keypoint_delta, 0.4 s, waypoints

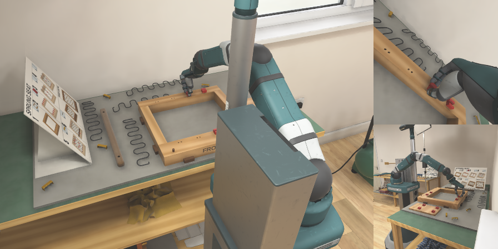R -2 754 1228, -1 100 2, -38 -2 92, 15, tips 15 31 124, 21 61 125, 4 61 125. Base. Camera 830, -1 61 79, 100 1 0

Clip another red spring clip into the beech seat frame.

R501505501491500513503500486t500503499i500497499m500498499
